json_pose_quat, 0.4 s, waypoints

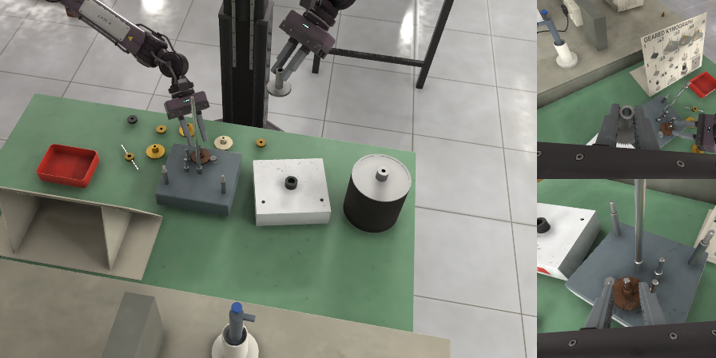R 431 -21 875, 63 44 -65, 57 -82 0, 30. L 480 200 1209, 62 -45 -64, -59 -81 0, 17. Base. Camera 1376 309 2025, -59 -8 -80, -18 98 4
{"right": {"position": [0.431, -0.021, 0.875], "rotation": [0.126, -0.866, -0.271, -0.402], "gripper": 0.030}, "left": {"position": [0.480, 0.200, 1.209], "rotation": [0.130, 0.863, -0.279, 0.401], "gripper": 0.017}, "base": [0.000, 0.000, 0.000]}

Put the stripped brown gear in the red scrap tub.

{"right": {"position": [0.448, -0.011, 0.855], "rotation": [0.128, -0.865, -0.275, -0.401]}, "left": {"position": [0.480, 0.201, 1.209], "rotation": [0.130, 0.862, -0.279, 0.402], "gripper": 0.000}}
